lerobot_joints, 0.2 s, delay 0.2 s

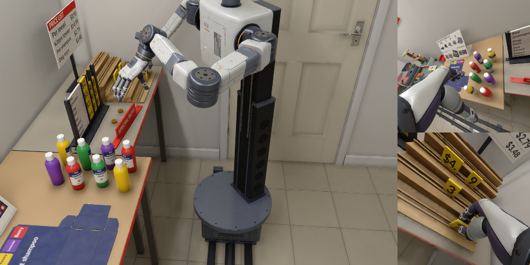R joints 92 124 -141 98 22 -12 70, 175 -656 835, -1 0 -100, 80 -59 0, 3, tips 15 36 124, 24 54 126, 6 54 125, -9 40 61, -20 38 55. L joints 89 24 -80 116 56 -98 86, 502 13 1148, 0 0 -100, -100 0 0, 96, tips 15 12 123, 21 -106 124, 4 -106 125, -13 -107 122, -28 -104 102. Torso joints 792. Base. Camera 884 1160 1855, -40 -69 -61, -86 52 -2
{"right_j1.pos": 92.0, "right_j2.pos": 123.8, "right_j3.pos": -140.6, "right_j4.pos": 98.1, "right_j5.pos": 21.7, "right_j6.pos": -11.6, "right_j7.pos": 69.8, "right_grip.pos": 3, "right_thumb_x.pos": 15.2, "right_thumb_y.pos": 36.3, "right_thumb_z.pos": 124.0, "right_index_x.pos": 23.8, "right_index_y.pos": 53.6, "right_index_z.pos": 125.6, "right_middle_x.pos": 5.6, "right_middle_y.pos": 54.1, "right_middle_z.pos": 125.0, "right_ring_x.pos": -9.3, "right_ring_y.pos": 39.7, "right_ring_z.pos": 60.7, "right_little_x.pos": -20.2, "right_little_y.pos": 38.0, "right_little_z.pos": 54.7, "left_j1.pos": 89.2, "left_j2.pos": 23.7, "left_j3.pos": -80.1, "left_j4.pos": 115.6, "left_j5.pos": 56.1, "left_j6.pos": -98.4, "left_j7.pos": 86.3, "left_grip.pos": 100, "left_thumb_x.pos": 15.1, "left_thumb_y.pos": 12.0, "left_thumb_z.pos": 123.1, "left_index_x.pos": 21.1, "left_index_y.pos": -105.7, "left_index_z.pos": 124.2, "left_middle_x.pos": 4.0, "left_middle_y.pos": -106.2, "left_middle_z.pos": 125.3, "left_ring_x.pos": -12.5, "left_ring_y.pos": -106.9, "left_ring_z.pos": 121.6, "left_little_x.pos": -28.1, "left_little_y.pos": -104.4, "left_little_z.pos": 102.2, "t1.pos": 792.4, "forward.pos": 0.0, "left.pos": 0.0, "turn_left.pos": 0.0}

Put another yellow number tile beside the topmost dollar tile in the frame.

{"right_j1.pos": 89.6, "right_j2.pos": 123.8, "right_j3.pos": -138.6, "right_j4.pos": 99.2, "right_j5.pos": 22.5, "right_j6.pos": -11.7, "right_j7.pos": 69.9, "right_grip.pos": 0, "right_thumb_x.pos": 18.1, "right_thumb_y.pos": 58.6, "right_thumb_z.pos": 115.0, "right_index_x.pos": 21.3, "right_index_y.pos": 41.5, "right_index_z.pos": 120.6, "right_middle_x.pos": 5.2, "right_middle_y.pos": 44.2, "right_middle_z.pos": 120.0, "right_ring_x.pos": -9.5, "right_ring_y.pos": 39.9, "right_ring_z.pos": 60.5, "right_little_x.pos": -19.7, "right_little_y.pos": 37.8, "right_little_z.pos": 54.6, "left_j1.pos": 89.2, "left_j2.pos": 23.8, "left_j3.pos": -80.1, "left_j4.pos": 115.6, "left_j5.pos": 56.1, "left_j6.pos": -98.4, "left_j7.pos": 86.3, "left_grip.pos": 100, "left_thumb_x.pos": 15.1, "left_thumb_y.pos": 12.0, "left_thumb_z.pos": 123.1, "left_index_x.pos": 21.1, "left_index_y.pos": -105.7, "left_index_z.pos": 124.2, "left_middle_x.pos": 4.0, "left_middle_y.pos": -106.2, "left_middle_z.pos": 125.3, "left_ring_x.pos": -12.5, "left_ring_y.pos": -106.9, "left_ring_z.pos": 121.6, "left_little_x.pos": -28.1, "left_little_y.pos": -104.4, "left_little_z.pos": 102.2, "t1.pos": 792.6, "forward.pos": 0.1, "left.pos": 0.0, "turn_left.pos": 0.0}
